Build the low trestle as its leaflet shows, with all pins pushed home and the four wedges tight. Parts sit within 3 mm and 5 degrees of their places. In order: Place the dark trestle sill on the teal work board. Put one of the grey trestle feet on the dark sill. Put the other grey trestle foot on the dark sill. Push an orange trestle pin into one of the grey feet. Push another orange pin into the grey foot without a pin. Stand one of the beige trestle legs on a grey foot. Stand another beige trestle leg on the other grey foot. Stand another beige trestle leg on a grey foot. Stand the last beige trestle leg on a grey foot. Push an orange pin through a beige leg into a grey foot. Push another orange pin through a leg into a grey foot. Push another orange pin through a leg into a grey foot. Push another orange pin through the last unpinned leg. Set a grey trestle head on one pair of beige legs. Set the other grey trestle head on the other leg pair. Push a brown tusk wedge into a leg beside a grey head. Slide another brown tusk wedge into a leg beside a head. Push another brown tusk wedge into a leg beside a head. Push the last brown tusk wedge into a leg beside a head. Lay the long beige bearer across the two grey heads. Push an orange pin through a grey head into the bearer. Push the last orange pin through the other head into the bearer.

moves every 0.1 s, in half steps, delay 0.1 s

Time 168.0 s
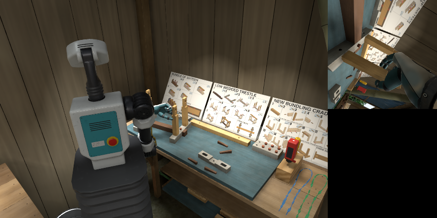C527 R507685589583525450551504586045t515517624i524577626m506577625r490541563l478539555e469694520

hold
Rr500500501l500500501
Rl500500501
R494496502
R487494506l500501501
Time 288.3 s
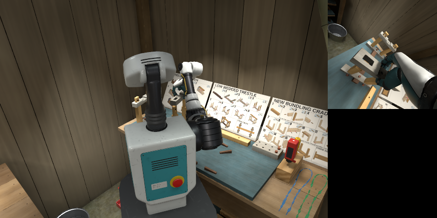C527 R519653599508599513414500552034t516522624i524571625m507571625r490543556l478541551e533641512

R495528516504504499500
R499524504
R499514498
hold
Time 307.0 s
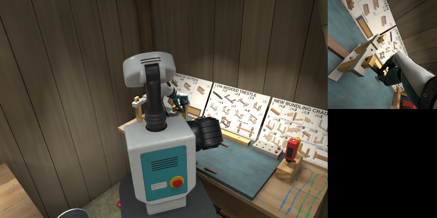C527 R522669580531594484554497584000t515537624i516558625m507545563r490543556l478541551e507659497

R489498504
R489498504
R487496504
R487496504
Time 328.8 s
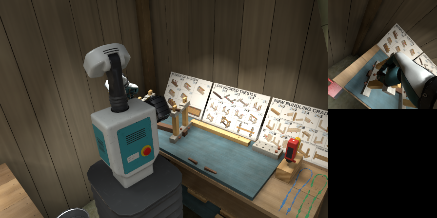C527 R436669635500600504553497585001t515534624i517555626m507545562r490543556l478542551e452655546

R473492515t503515495i501486495
R474494516
R475494514
R483494507
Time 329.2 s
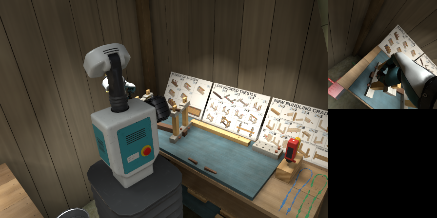C527 R430669638501600503554497584001t516534624i516556626m507545562r490543556l478542551e449648547

hold
hold
hold
hold
hold
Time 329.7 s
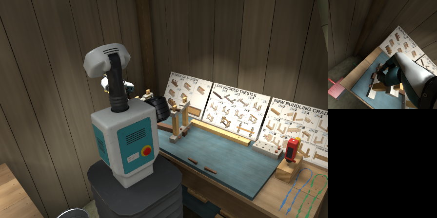C527 R429668639500600504554497584001t516534624i516556626m507545562r490543556l478542551e448647548

hold
R507498489498492501500
R513500481498484501500
R514500483500484500500
hold
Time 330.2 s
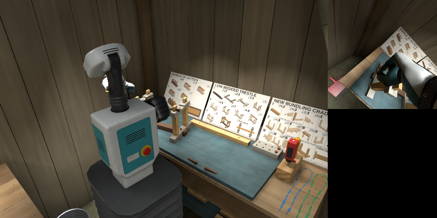C527 R430669637500600503547497588001t516534624i516556626m507545562r490543556l478542551e451652546

Rt501514495i503485494
hold
hold
hold
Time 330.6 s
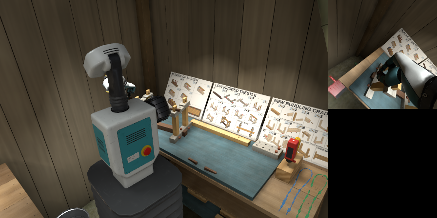C527 R431669637500600503546497589001t516534624i517556626m507545562r490543556l478542551e451652546

hold
hold
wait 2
R501496498499510498500
R503496497499516498500
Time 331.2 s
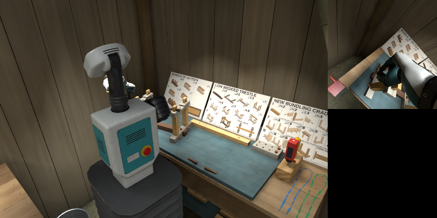C527 R431669637500600503548497588001t516534624i517556626m507545562r490543556l478542551e451652547

R501496496499514498500
hold
R499496496
hold
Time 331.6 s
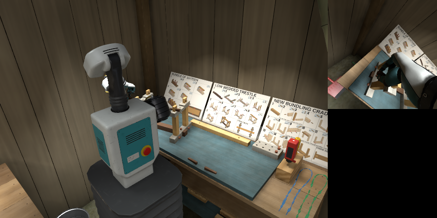C527 R431669637501600502554497584001t516534624i517556626m507545562r490543556l478542551e450650547

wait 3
R501496496
hold
R504496493
R508496491
R512498490
R512498490
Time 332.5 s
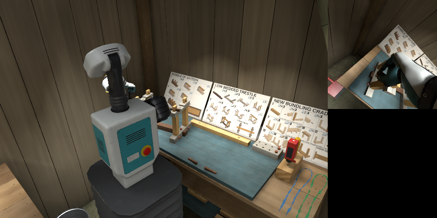C527 R432669636501600502553497584001t516534624i517556626m507545562r490543556l478542551e450652546

R512496490
R510496491
R512498490
R511498488
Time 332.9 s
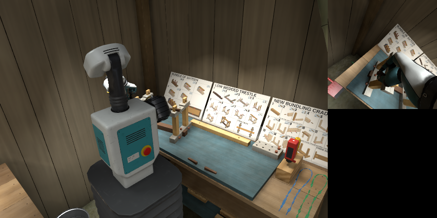C527 R434669635501600502553497584001t516534624i517556626m507545562r490543556l478542551e452654546

R511496488
R509496489
R510496491
R510496491
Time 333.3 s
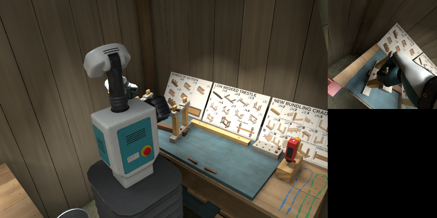C527 R436669634501600502553497584001t516534624i517556626m507545562r490543556l478542551e453656545

R510496491
R512498490
R510498491
R506498492
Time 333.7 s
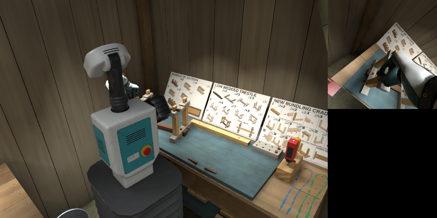C527 R439669632501600502554497584001t516534624i517556626m507545562r490543556l478542551e455658545

hold
hold
hold
hold
hold
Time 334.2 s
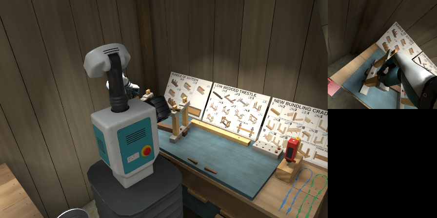C527 R439670632501600502553497584001t516534624i517556626m507545562r490543556l478542551e455659545

hold
Rt502510497i501490496
Rt500503499i500497499
Rt500499500i500501500
Rt500496500i500503500
Rt500495500i500506500m500500501r500500501
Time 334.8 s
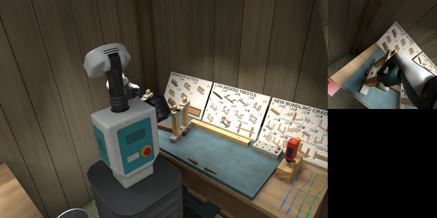C527 R439670632501600502554497584003t516533624i517558626m507545562r490543556l478542551e455659545

Rt500490500i499512499m500500502r500499502l500500503
Rt500495500i499509499m500499507r500498506l501498505
Ri499504500r500499504l501497506
Rt499501500m500500506r500499506l500499503
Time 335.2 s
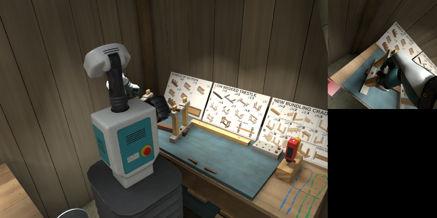C527 R439670632501600502553497584016t516525624i516568625m507544567r490541560l478541555e455659545

Rm499500505r500499505l500500502
Ri499500500m500499504r500499503l500500502
Rm500500502r500500502l501499502
Rm500500501
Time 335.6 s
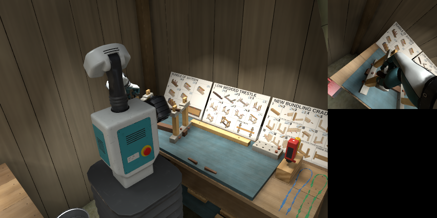C527 R439670632501600502553497584015t515526624i515568626m507543573r490540566l479539559e455659545

hold
R494496500500492500500
R485494507500480500500
R476494511500464500500
R469494516500450500500
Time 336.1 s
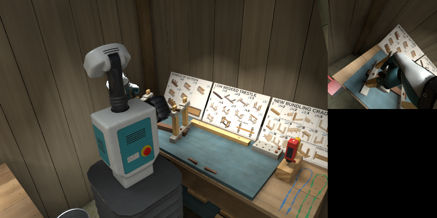C527 R436669634501600502542497590015t515526624i515568626m506543574r490540566l479539559e455658545

R470496519500442500500
R477494522502440501500
R487494519502442501500
R496496516501446502500
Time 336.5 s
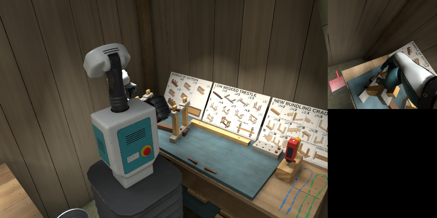C527 R432669638500600503504497600015t515526624i515568626m506543574r490540566l479539559e459658547

R502496512500456500500
R503496510500466500500
R501496504501478502500
R504496499
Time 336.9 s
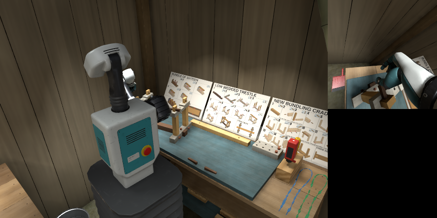C527 R432669641499600502479498598015t515526624i515568626m506543574r490540566l479539559e464658550

R505496494
R508496491
R508496491
R508496491
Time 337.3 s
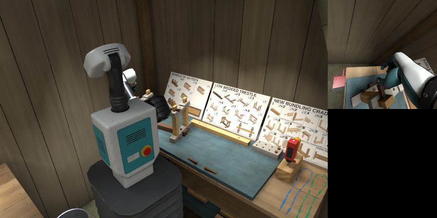C527 R433669640499600502478497598015t515526624i515568626m506543574r490540566l479539559e465659550

R508496493
R510496493
hold
hold
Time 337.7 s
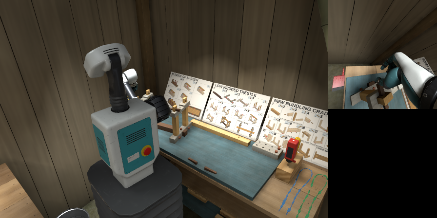C527 R435669639499600503479497598015t515526624i515568626m506543574r490540566l479539559e467660549

hold
hold
hold
R501496496
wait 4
R501496496
R503496495
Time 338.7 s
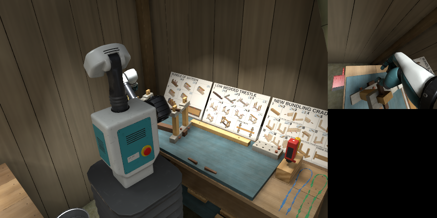C527 R435669639499600502479497598015t515526624i515568626m506543574r490540566l479539559e467660549

hold
R503494495
R503494495
hold
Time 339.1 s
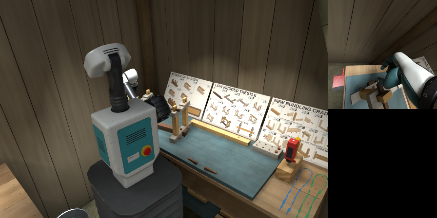C527 R436669639499600502479497598015t515526624i515568626m506543574r490540566l479539559e467661549

hold
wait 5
R496490499
R490480503
R480456508501498502500
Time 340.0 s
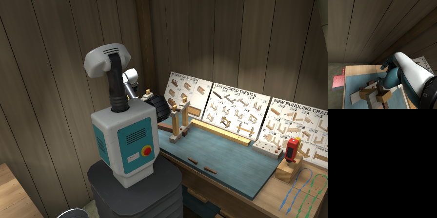C527 R435668639499600502479497598015t515526624i515568626m506543574r490540566l479539559e467659550

R475434506498496507500
R486430475492490521500
R507442433487486533500
R530466399486484536500
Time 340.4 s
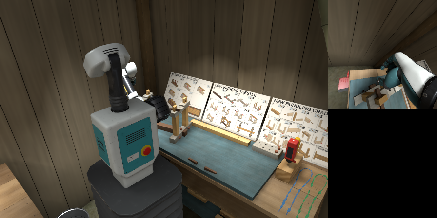C527 R432657635487599498474499596015t515526624i515568626m506543574r490540566l479539559e469656553

R539484381488486531500
R541496373491488524500
R538498371489490520500
R533502388490490516500
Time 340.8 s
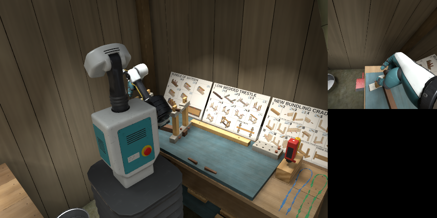C527 R439655612470595490466499594015t515526624i515568626m506543574r490540566l479539559e495667548

R525506411493492512500
R514508443
R504504472497498503500
hold
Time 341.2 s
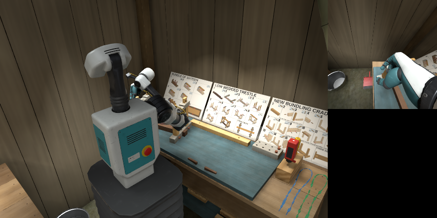C527 R443656600465593487463499593015t515526624i515568626m506543574r490540566l479539559e515666545

hold
hold
hold
R499496498
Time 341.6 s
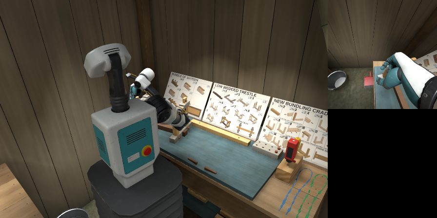C527 R443656600465593486463500593015t515526624i515568626m506543574r490540566l479539559e515666545

B501500496
B504502486
B507503473
B510504461
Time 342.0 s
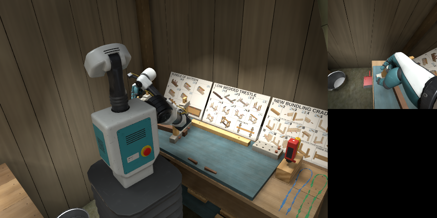C527 R448656601465593488467500594015t515526624i515568626m506543574r490540566l479539559e517666543

B513506449
B515507440
B517507433
B519507427
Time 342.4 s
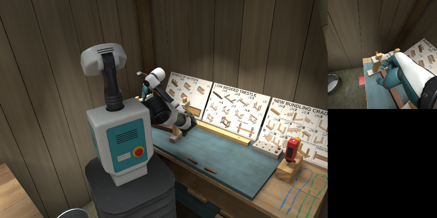C527 R467656604463593494484500599015t515526624i515568626m506543574r490540566l479539559e526666535

B520507425
B520508424
B519508426
B518507430
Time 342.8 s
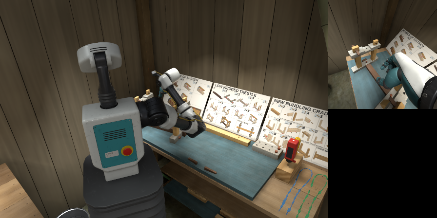C527 R494656603463593502507500600015t515526624i515568626m506543574r490540566l479539559e536665522

B516506437
B514506444
B512505454
B509504466
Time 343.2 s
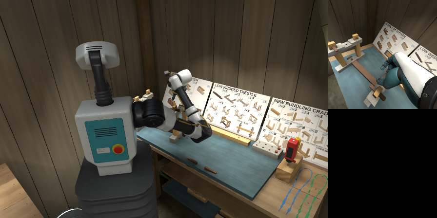C527 R513656598463593509524500597015t515526624i515568626m506543574r490540566l479539559e540665511

B505502479
B502501490
B501502492
B502505483
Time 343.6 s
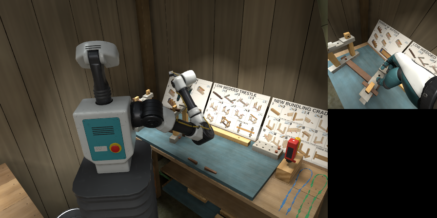C527 R518656596464593511528500596015t515526624i515568626m506543574r490540566l479539559e541665508

B504508469
B506510457
B508513446
B509515438
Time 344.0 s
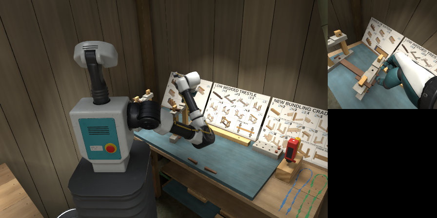C527 R528656588466593515540500592015t515526624i515568626m506543574r490540566l479539559e540666498

B510517430
B511518426
B511518424
B510518425
